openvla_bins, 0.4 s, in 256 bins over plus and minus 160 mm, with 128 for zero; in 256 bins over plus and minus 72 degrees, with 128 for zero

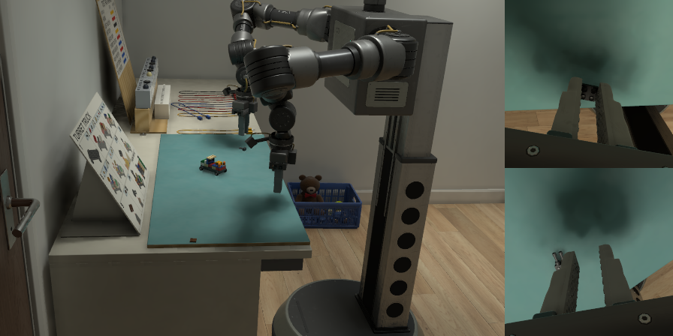R -32 -134 1986, -5 93 36, 42 -31 85, 21. L 72 53 1549, -5 93 37, 16 -36 92, 15. Base. Camera 668, 4 -93 -36

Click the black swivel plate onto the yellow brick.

128 128 128 128 128 128 50 85 92 165 127 141 133 1 128 128 128
